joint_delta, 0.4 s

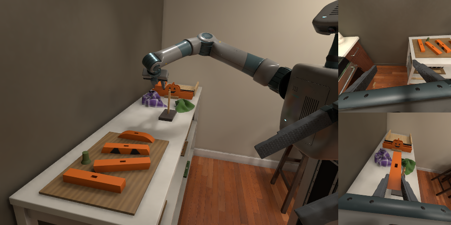R joints 115 38 -127 85 -102 113 137, 637 -510 1078, -17 -78 -60, -98 21 0, 39. L joints 11 74 39 138 83 -94 -145, 471 458 1184, 78 -9 -62, -10 -99 2, 128. Torso joints 678. Base. Camera 649 695 1356, -6 -94 -34, -100 4 6

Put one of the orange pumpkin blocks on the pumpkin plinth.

R494503498470503506496488 L500500500500500500500500 B500500500
